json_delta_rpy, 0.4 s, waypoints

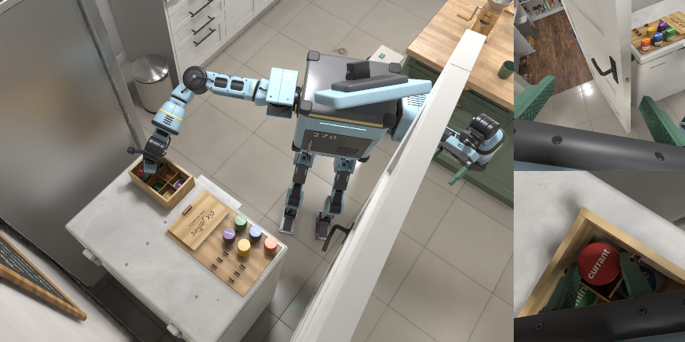R 282 -780 923, 12 -37 -92, -96 -29 -1, 49. L 269 338 1285, 67 -55 -50, -74 -54 -39, 110. Base. Camera 1090 -185 2589, -48 -6 -88, -17 98 2

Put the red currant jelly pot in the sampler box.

{"right": {"grip": 0.58}, "left": {"position": {"x": 0.0, "y": 0.2, "z": -0.1}}, "base": {"forward": -0.1, "left": -0.1, "turn_left": 0.0}}
